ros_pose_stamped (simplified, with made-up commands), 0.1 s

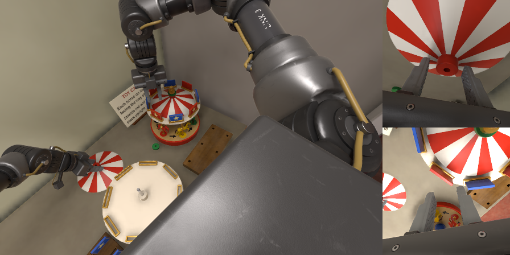R 551 -299 302, 0 0 -100, -48 -88 0, 32. L 628 17 56, 7 -41 -91, 99 17 0, 50. Base. Camera 103 -53 760, 43 -43 -80, -71 -71 0
right_pose: {position: {x: 0.5506, y: -0.2994, z: 0.3018}, orientation: {x: -0.969, y: 0.248, z: 0.001, w: 0.001}}
right_gripper: {position: 0.0323}
left_pose: {position: {x: 0.6284, y: 0.0165, z: 0.0564}, orientation: {x: 0.631, y: 0.746, z: -0.138, w: 0.164}}
left_gripper: {position: 0.0495}
base: {forward: 0.0000, left: 0.0000, turn_left: 0.000}

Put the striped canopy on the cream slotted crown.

left_pose: {position: {x: 0.6285, y: 0.0166, z: 0.0564}, orientation: {x: 0.631, y: 0.746, z: -0.138, w: 0.164}}
left_gripper: {position: 0.0205}
base: {forward: 0.0001, left: 0.0000, turn_left: 0.000}
